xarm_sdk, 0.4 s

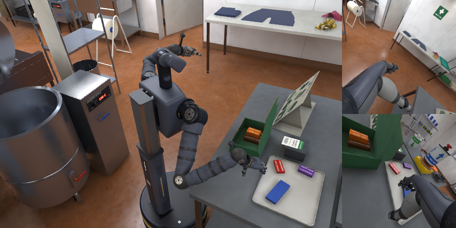R 205 -522 941, 3 2 -100, 96 -29 2, 78, tips 15 0 125, 21 93 126, 4 93 125, -13 94 122, -27 91 108. L 492 265 1242, 78 -42 -46, -37 -91 19, 96, tips 15 12 123, 21 -106 124, 4 -106 125, -13 -107 122, -28 -104 102. Base. Camera -591 -1058 2104, 41 66 -63, 81 -58 -8
right.set_servo_cartesian([204.8, -522.5, 940.5, 178.8, -1.7, 73.1])
right.set_gripper_position(692)
right.move_thumb(14.5, 0.0, 124.6)
right.move_index(20.8, 93.2, 125.8)
right.move_middle(3.7, 93.1, 125.2)
right.move_ring(-12.9, 93.8, 121.9)
right.move_little(-27.1, 91.5, 108.3)
left.set_servo_cartesian([491.9, 265.4, 1242.1, 157.3, -60.1, -2.2])
left.set_gripper_position(850)
left.move_thumb(15.0, 12.0, 123.1)
left.move_index(21.1, -105.6, 124.2)
left.move_middle(4.0, -106.2, 125.3)
left.move_ring(-12.6, -106.9, 121.5)
left.move_little(-28.2, -104.4, 102.2)
base.move(0.0, 0.0, 0.0)

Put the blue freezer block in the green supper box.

right.set_servo_cartesian([225.2, -556.0, 939.2, 178.6, -1.1, 56.1])
right.set_gripper_position(693)
right.move_thumb(14.6, -0.6, 124.6)
right.move_index(20.7, 93.3, 125.8)
right.move_middle(3.7, 93.2, 125.2)
right.move_ring(-12.9, 94.0, 121.9)
right.move_little(-27.3, 94.5, 107.3)
left.set_servo_cartesian([492.0, 265.4, 1242.0, 157.3, -60.1, -2.2])
base.move(0.0, -0.1, 0.0)
